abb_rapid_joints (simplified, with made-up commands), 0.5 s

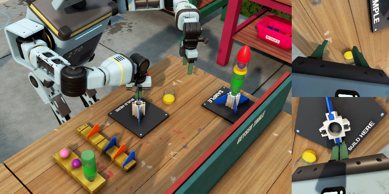R joints 121 15 -100 96 -88 80 132, 471 -15 63, 0 0 -100, -77 -64 0, 2. L joints 126 43 -96 90 96 -89 95, 562 257 133, 1 0 -100, 75 -66 1, 70. Torso joints 390. Base. Camera 1185 -928 1105, -44 60 -66, 80 61 2
T_ROB_R: MoveAbsJ [120.9,15.0,-100.0,96.5,-88.2,80.5,131.5], v10, fine, tool0;
T_ROB_R: g_MoveTo 1.7;
T_ROB_L: MoveAbsJ [126.0,43.5,-96.3,90.2,95.5,-88.6,95.3], v10, fine, tool0;
T_ROB_L: g_MoveTo 70.4;
Set_torso [390.1];
Set_base [0.0,0.0,0.0];

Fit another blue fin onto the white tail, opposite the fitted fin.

T_ROB_R: MoveAbsJ [120.3,15.0,-100.2,96.4,-88.6,80.0,131.4], v20, fine, tool0;
T_ROB_R: g_MoveTo 0.0;
